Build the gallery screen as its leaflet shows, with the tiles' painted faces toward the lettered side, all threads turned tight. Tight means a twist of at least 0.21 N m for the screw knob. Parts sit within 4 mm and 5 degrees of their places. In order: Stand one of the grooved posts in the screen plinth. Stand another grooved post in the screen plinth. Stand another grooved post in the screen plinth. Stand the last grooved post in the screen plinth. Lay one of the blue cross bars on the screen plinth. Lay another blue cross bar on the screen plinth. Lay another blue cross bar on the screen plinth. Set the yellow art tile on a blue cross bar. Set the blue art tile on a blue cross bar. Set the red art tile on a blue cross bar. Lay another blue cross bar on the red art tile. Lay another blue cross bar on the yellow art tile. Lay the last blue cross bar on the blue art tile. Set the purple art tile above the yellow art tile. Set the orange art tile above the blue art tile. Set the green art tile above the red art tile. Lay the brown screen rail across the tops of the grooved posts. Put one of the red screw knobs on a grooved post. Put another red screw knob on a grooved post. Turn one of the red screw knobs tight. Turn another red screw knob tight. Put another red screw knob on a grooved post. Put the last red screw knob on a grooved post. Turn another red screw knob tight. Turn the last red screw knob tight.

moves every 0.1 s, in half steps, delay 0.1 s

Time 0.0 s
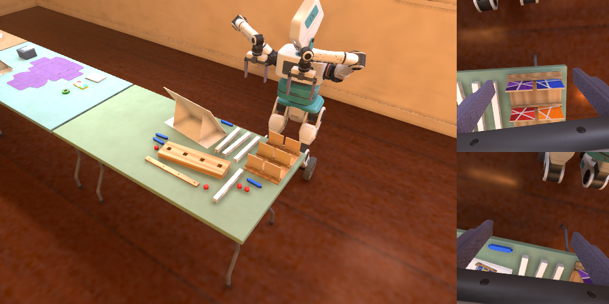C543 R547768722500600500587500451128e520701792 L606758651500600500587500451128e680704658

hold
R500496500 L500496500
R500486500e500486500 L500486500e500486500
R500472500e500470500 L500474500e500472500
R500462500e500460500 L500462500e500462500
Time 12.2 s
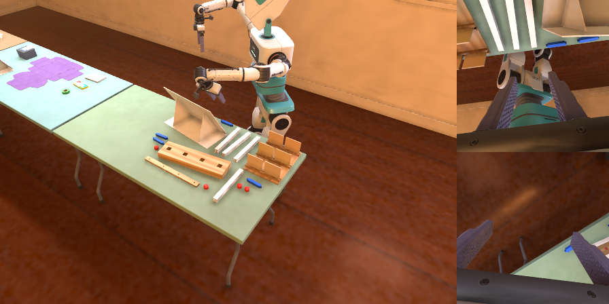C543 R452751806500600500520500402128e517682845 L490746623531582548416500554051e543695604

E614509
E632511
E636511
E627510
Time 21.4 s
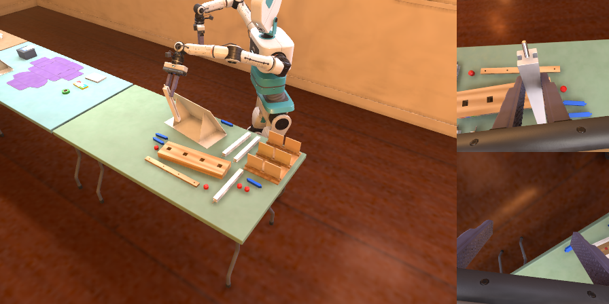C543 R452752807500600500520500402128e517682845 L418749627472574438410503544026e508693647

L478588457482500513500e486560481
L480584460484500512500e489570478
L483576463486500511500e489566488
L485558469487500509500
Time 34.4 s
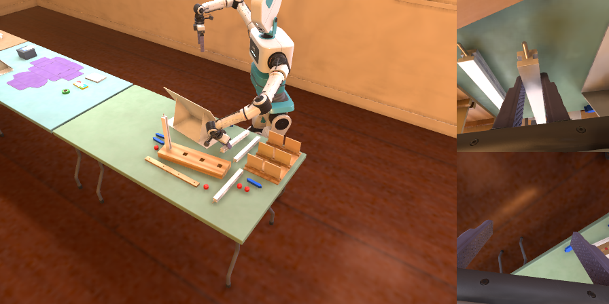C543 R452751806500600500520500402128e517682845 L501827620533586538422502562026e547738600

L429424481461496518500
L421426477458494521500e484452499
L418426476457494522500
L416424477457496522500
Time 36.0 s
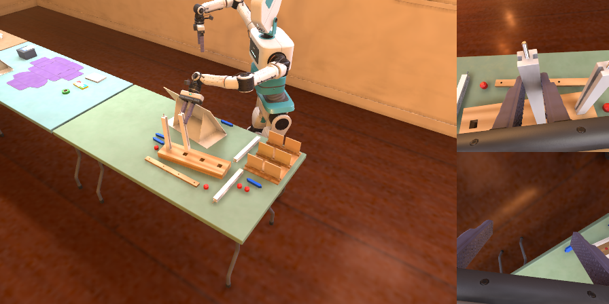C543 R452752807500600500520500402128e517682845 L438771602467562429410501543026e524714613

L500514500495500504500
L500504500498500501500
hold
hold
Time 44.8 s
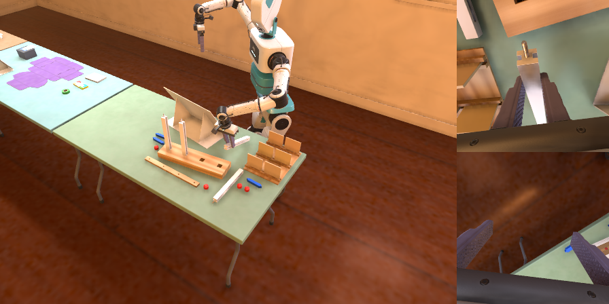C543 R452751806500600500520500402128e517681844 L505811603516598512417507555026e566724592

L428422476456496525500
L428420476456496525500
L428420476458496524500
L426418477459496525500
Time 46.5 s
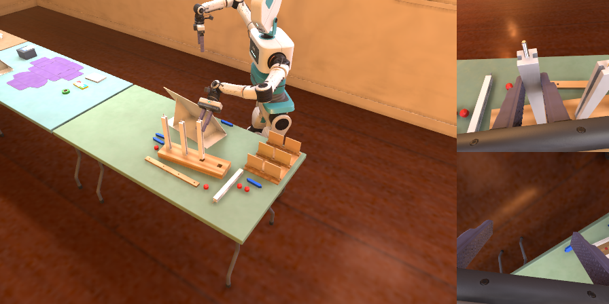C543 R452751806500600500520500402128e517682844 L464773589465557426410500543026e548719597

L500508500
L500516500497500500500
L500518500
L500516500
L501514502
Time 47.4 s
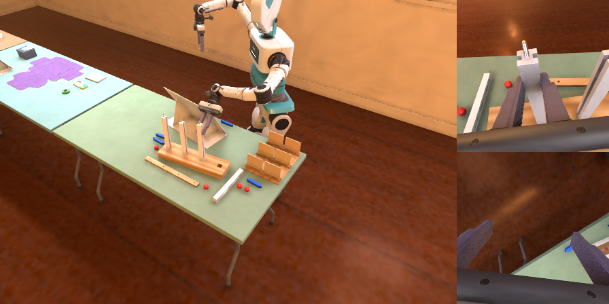C543 R452751806500600500520500402128e517682844 L464779589465556425410500543026e547721598

hold
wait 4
L501510502
L501522502
L500528500
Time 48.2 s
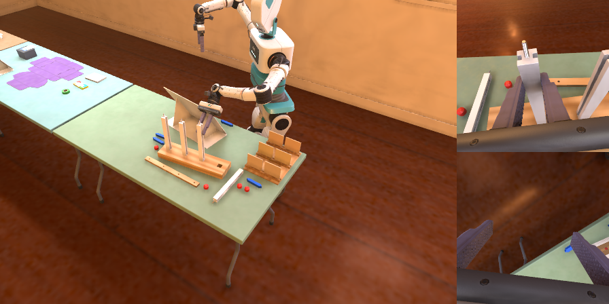C543 R452751806500600500520500402128e517682844 L464780590465556425410500543026e546721598

L502526499
L502514499
L500504500
hold
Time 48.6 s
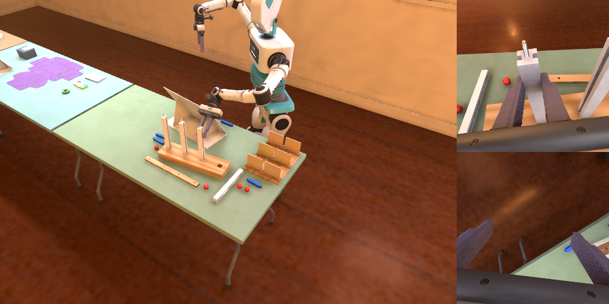C543 R452751806500600500520500402128e517682844 L464785589465556425410500543026e546723598

hold
L500500500500500500525
hold
hold
hold
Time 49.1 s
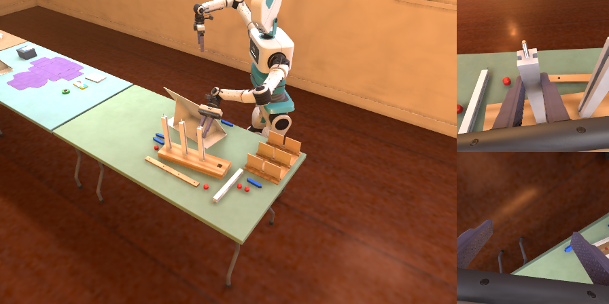C543 R452751806500600500520500402128e517682844 L464785590465556425410500543030e546723598

hold
hold
L501500502
L504494509
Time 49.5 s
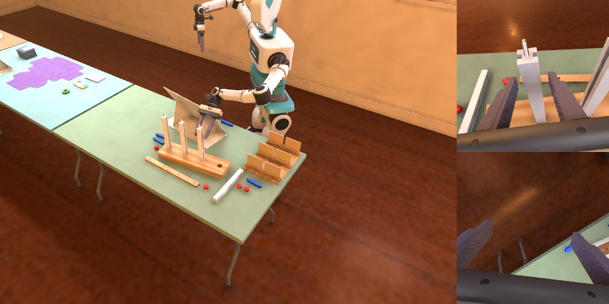C543 R452751806500600500520500402128e517682844 L464784590465556425410500543051e546723598

L510486520
L518476539502500499500
L527472557505500496500
L537478570512502493500
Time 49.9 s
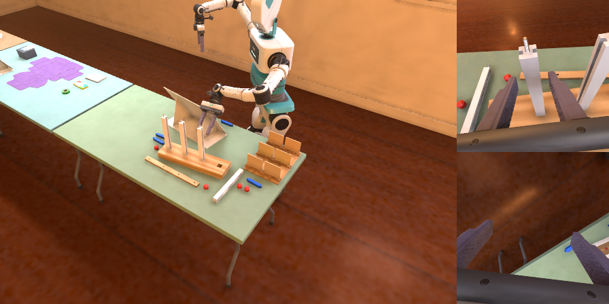C543 R452751806500600500520500402128e517682844 L467781596465557426410501543051e545723598

L543490568517502490500
L548512542522502486500e518486491
L549534509525502484500e543490481
L551552472527502483500
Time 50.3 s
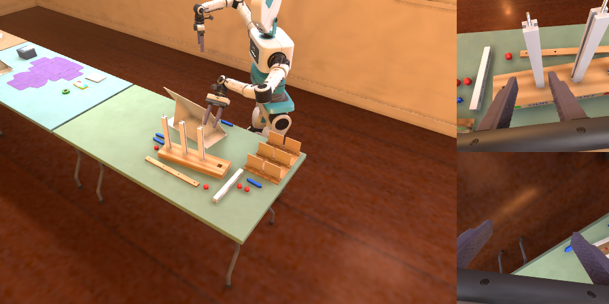C543 R452751807500600500520500402128e517681844 L476781608469570436411502545051e547720598

L551562445530502483500
L551562430530504483500
L549562429528504484500
L551562430528504484500
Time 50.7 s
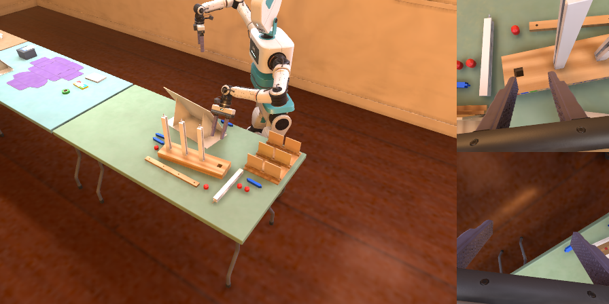C543 R452751806500600500520500402128e517682844 L489796593479587455412503548051e569721592

L552562429528504484500
L551560428529504486500
L551560430529506486500
L551560430527506485500
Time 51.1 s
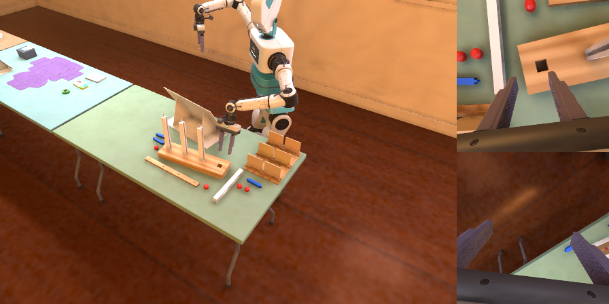C543 R452751806500600500520500402128e517682844 L499808580487596474414502551051e579722591

L551560430527506485500
L545552437525504487500
L538544447522504489500
L527532463514504492500
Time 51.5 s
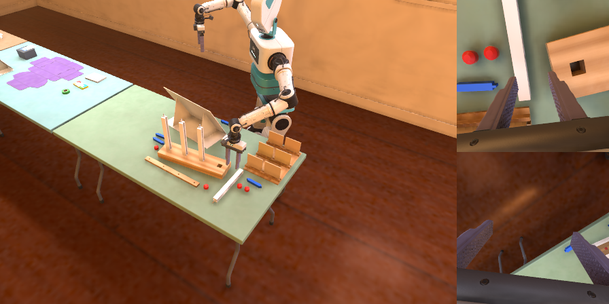C543 R452751806500600500520500402128e517682844 L509820565497600494416501554051e578724591

L516518478508502497500e480500500
L507508490
L502500496500500500500
hold
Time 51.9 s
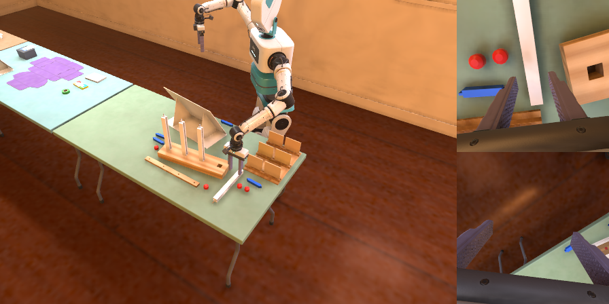C543 R452751806500600500520500402128e517681844 L513824561499600500417499555051e574724591

hold
L500518500
L499536498499500498500
L499552498
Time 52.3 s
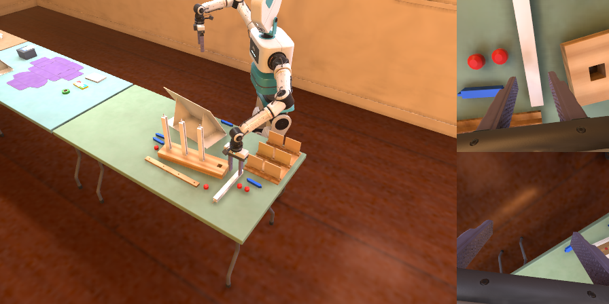C543 R452751807500600500520500402128e517681844 L513826561500600500417500555051e573725592

L500560500
L500550500
L500534500
L500516500
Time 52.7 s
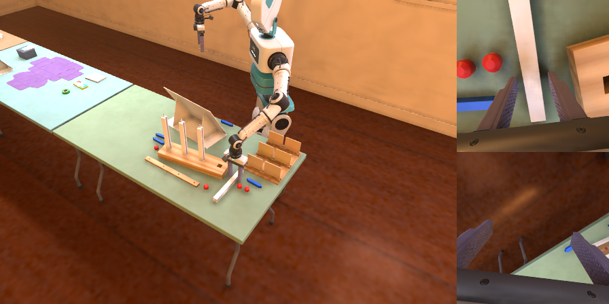C543 R452751806500600500520500402128e517681844 L512837561500600500417500555051e567729593

hold
hold
hold
L499500498500500500460
L500500500500500500460
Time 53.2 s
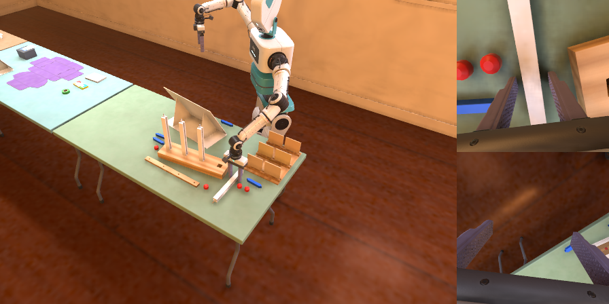C543 R452751806500600500520500402128e517681844 L512839561500600500417500555051e567730593

L500500500500500500460
L500500500500500500462
L500500500
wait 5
L500488500
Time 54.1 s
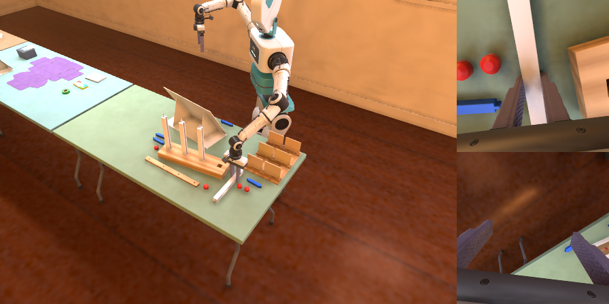C543 R452751806500600500520500402128e517681844 L512839561500600500417500555026e567730593

L500472500
L500446500
L500424500
L500408500
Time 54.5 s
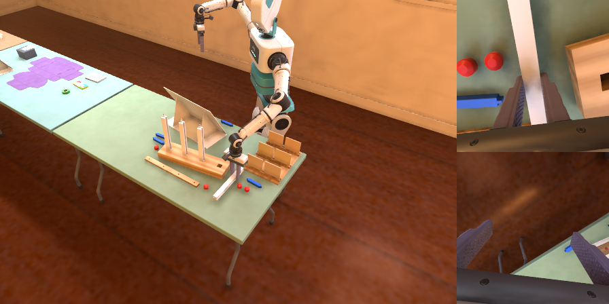C543 R452751806500600500520500402128e517681844 L513832561500600500417500555026e570728592

L505410496498500497500
L515436487486500488500
L525470477473500477500
L533500463459502471500
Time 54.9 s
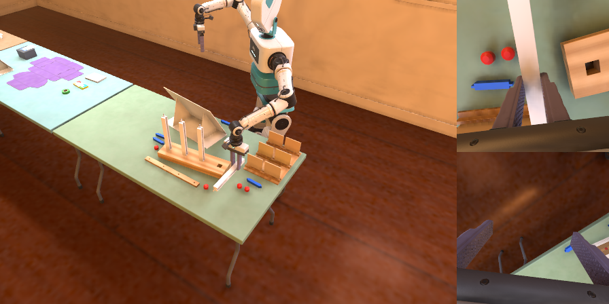C543 R452751807500600500520500402128e517681844 L515814559506600492417510555026e576723591

L533518453446504470500
L520518453441506477500e467504502
L502508456437508485500
L479494465436510497500
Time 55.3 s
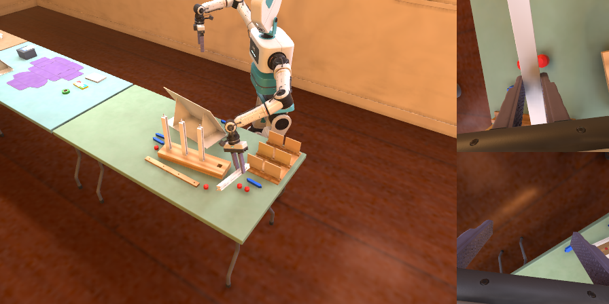C543 R452751806500600500520500402128e517681844 L520817549524585453424546545026e568724592

L466490478439512508500
L451482494441516518500
L438478511445518526500
L433474530450520537500
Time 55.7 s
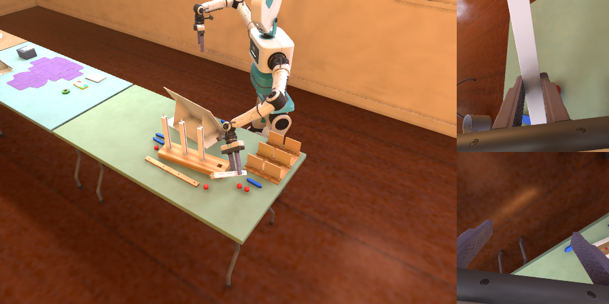C543 R452751806500600500520500402128e517681844 L512814546512556418423557528026e561729594

L430470547456524545500
L432464563462526553500
L439460575468526558500
L450458584477526559500
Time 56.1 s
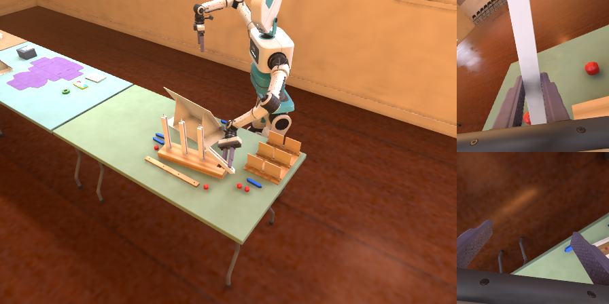C543 R452751806500600500520500402128e517681844 L499808555485530406412540527026e556734596

L462464583483526557500
L474488566488520548500
L484516546492514533500
L493530525495508516500
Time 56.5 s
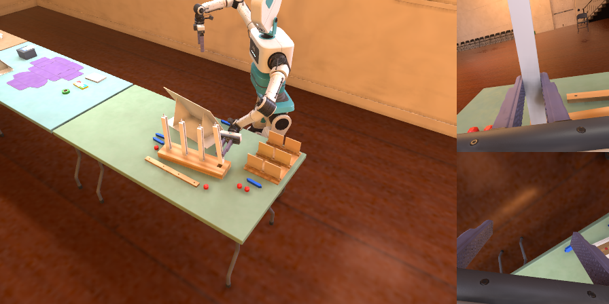C543 R452751807500600500520500402128e517681844 L490802573460505408408506540026e552742599

L499532508e498530514
L500520500502500499500
hold
hold
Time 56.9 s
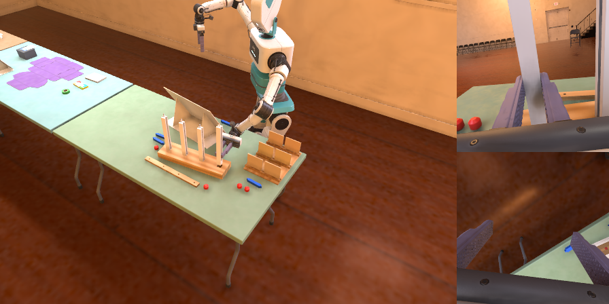C543 R452751806500600500520500402128e517681844 L489808576457500410410500543026e550749603

L500506497
L500514497
L500518500
L500518500
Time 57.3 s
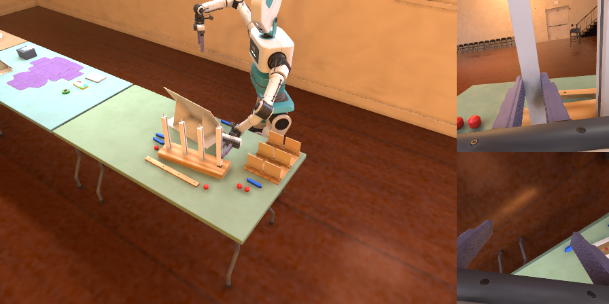C543 R452751806500600500520500402128e517681844 L489810575457500410410500543026e550750604

L500514500
L500510500
L500506500
hold
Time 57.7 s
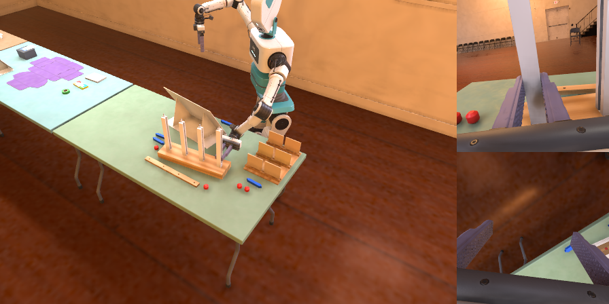C543 R452751806500600500520500402128e517681844 L489813575457500410410500543026e549752605

hold
hold
L500510500
L500522500
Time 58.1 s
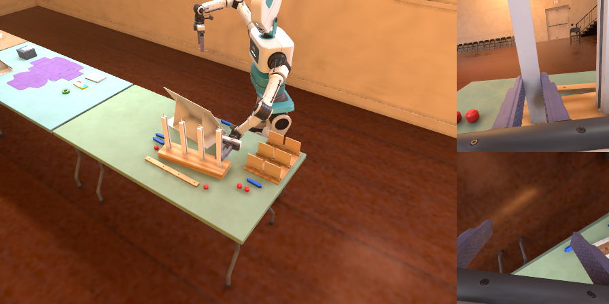C543 R452751806500600500520500402128e517681844 L489813575457500410410500543026e549752605

L500528500
L500526500
L500516500
hold
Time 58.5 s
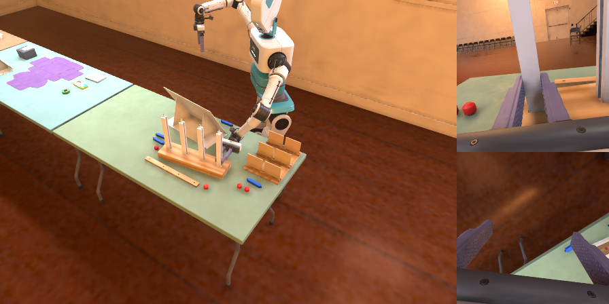C543 R452751806500600500520500402128e517681844 L489819575457500410410500543026e548756607

hold
hold
L500500500500500500517
hold
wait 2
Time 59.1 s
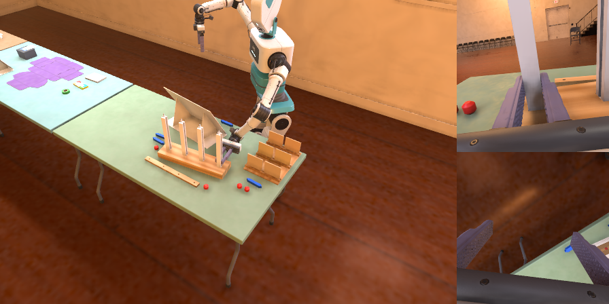C543 R452751806500600500520500402128e517681844 L489819575457500410410500543027e548756608

hold
hold
L502500506
L506500515
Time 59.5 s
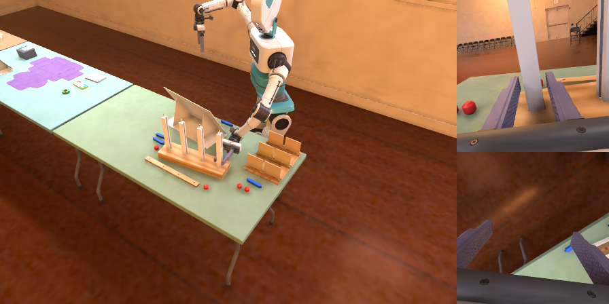C543 R452751806500600500520500402128e517681844 L489819575457500410410500543043e548756608

L515502534500500497500
L525502554501500494500
L533504572505502484500e495500504
L541506586509504468500e494494499
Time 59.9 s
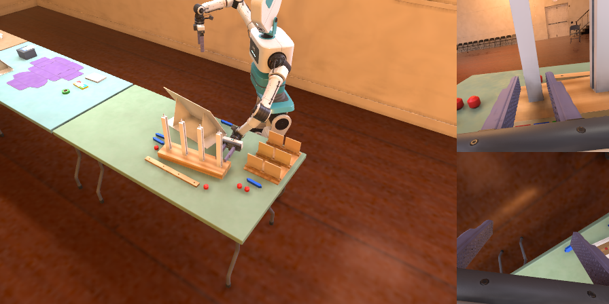C543 R452751806500600500520500402128e517681844 L492819583457502410410502543043e548757608

L543508592512506456500e501494494
L546514596516508444500e530508490
L544512597519512439500e547516490
L541512596521516437500e552524496
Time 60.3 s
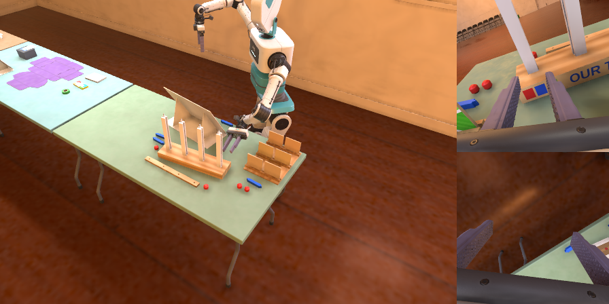C543 R452751807500600500520500402128e517681844 L503822606458529414419530550043e553758606

L528510599521522440500e538528504
L515510601522528442500e510522510
L501508606523532443500e484518519
L491506609522534446500
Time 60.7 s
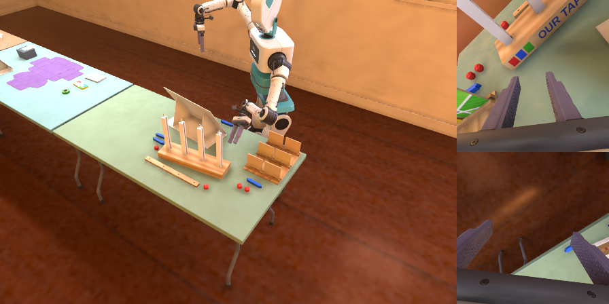C543 R453752807500600500520500402128e517681844 L508824625463557427444549567043e557762607

L483506609525536449500
L482504610527538453500
L483502612528542454500
L483502612531546457500
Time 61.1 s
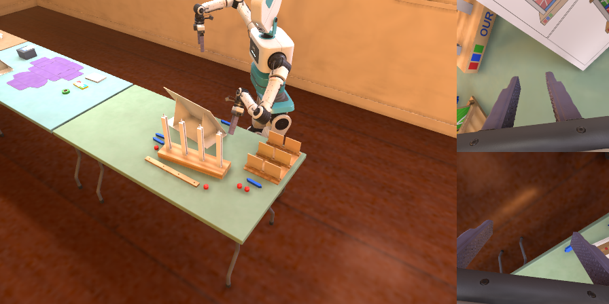C543 R452751806500600500520500402128e517681844 L506825649474582449486549586043e548764613

L483502612534546462500
L484500613535548467500
L487500607533546471500
L487498594531542475500
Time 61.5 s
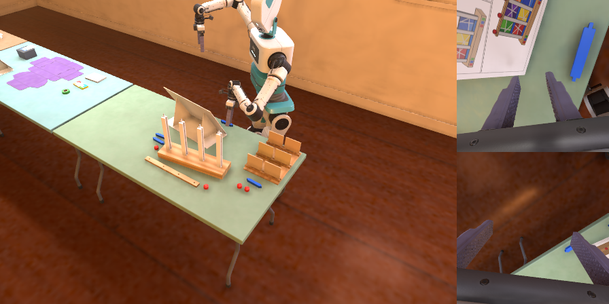C543 R452751806500600500520500402128e517681844 L502825678489598482535521591043e535763621

L489498573526532481500
L496498548519522489500
L497498527511512494500
hold
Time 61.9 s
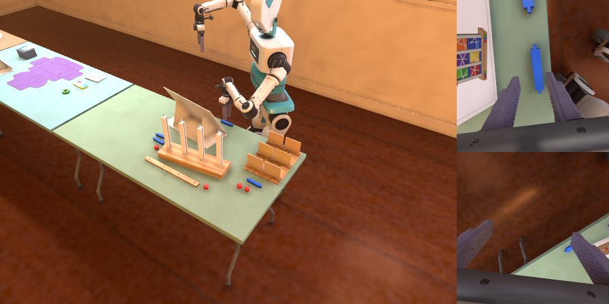C543 R452751807500600500520500402128e517681844 L500824691499600499554502584043e532762624

hold
hold
hold
L502502499
L502504499
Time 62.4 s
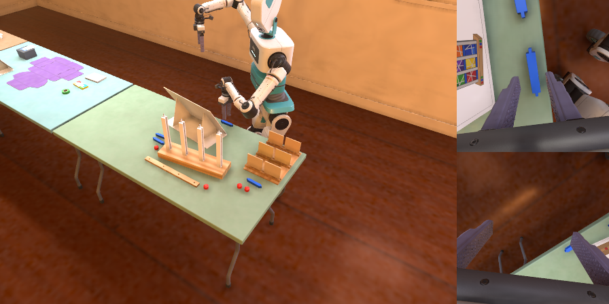C543 R452751806500600500520500402128e517681844 L500824692500600500556500583043e532762624

hold
hold
hold
L498516501
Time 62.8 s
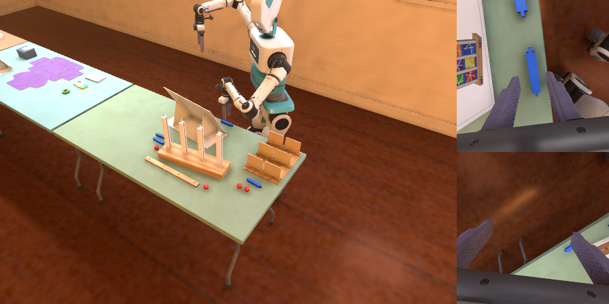C543 R452751806500600500520500402128e517681844 L500825692500600500556500583043e532762624

L497532502
L498546504
L498554504500502500500
L500546503
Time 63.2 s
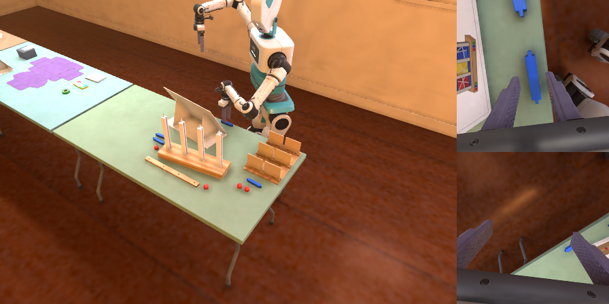C543 R452751806500600500520500402128e517681844 L499833693500600500556500583043e533764625

L498530501500500500500
L500516500
hold
hold
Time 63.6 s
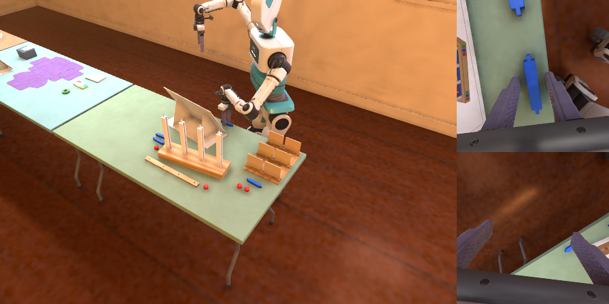C543 R452751806500600500520500402128e517681844 L499839693500600500556500583043e534767626

hold
hold
hold
L498498501
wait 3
L500500500500500500460
L500500500500500500460
L500500500500500500460
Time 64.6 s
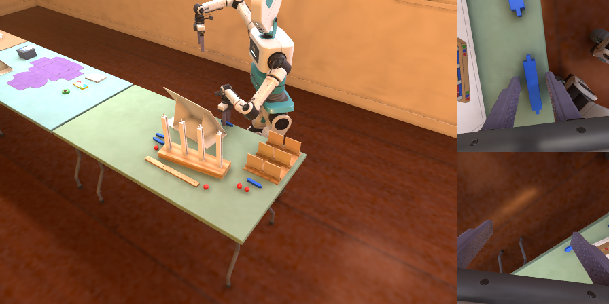C543 R452751806500600500520500402128e517681844 L499838693500600500556500583043e534767626

hold
L500500500500500500472
hold
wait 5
L500488500
